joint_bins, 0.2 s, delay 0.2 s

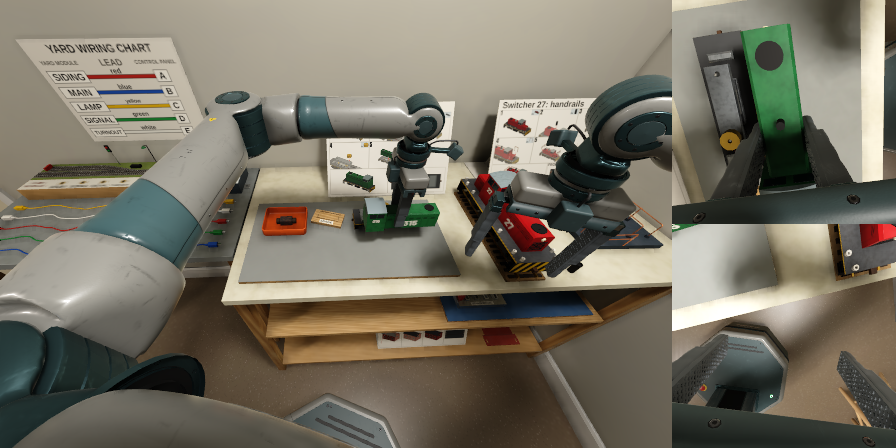R joints 98 44 -83 124 -78 97 -99, 485 -193 193, 0 0 -100, 0 -100 0, 128. L joints 91 18 -89 93 91 -91 7, 614 25 111, 0 0 -100, -93 -38 0, 41. Torso joints 639. Camera 131 25 564, 65 23 -73, 33 -94 0

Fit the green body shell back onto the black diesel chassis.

128 128 128 128 128 128 128 255 125 127 128 117 125 129 117 2 128
